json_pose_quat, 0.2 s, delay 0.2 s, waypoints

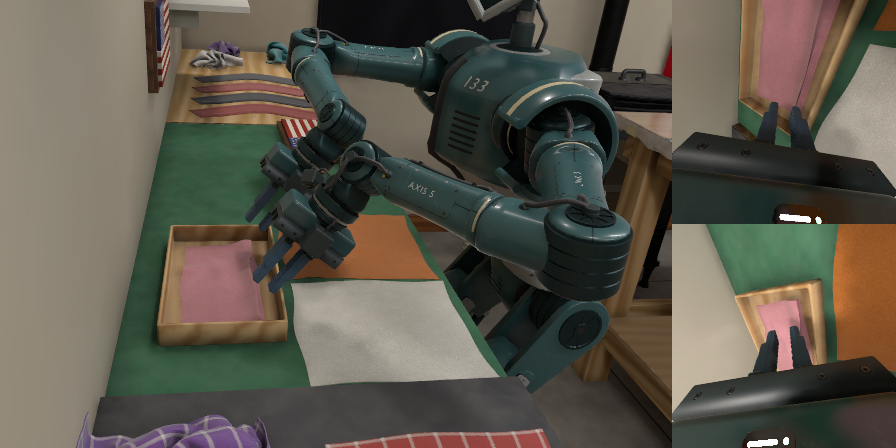R 470 85 72, 60 -1 -80, -80 0 -61, 18. L 467 274 70, 61 1 -79, -79 0 -61, 18. Base. Camera 538 1061 535, -18 -89 -43, -98 16 8
{"right": {"position": [0.470, 0.085, 0.072], "rotation": [0.222, -0.668, 0.672, -0.229], "gripper": 0.018}, "left": {"position": [0.467, 0.274, 0.070], "rotation": [0.230, -0.670, 0.669, -0.226], "gripper": 0.018}, "base": [0.000, 0.000, 0.000]}

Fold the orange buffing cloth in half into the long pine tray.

{"right": {"position": [0.464, 0.086, 0.087], "rotation": [0.221, -0.668, 0.672, -0.230], "gripper": 0.017}, "left": {"position": [0.461, 0.274, 0.084], "rotation": [0.226, -0.671, 0.669, -0.224]}}
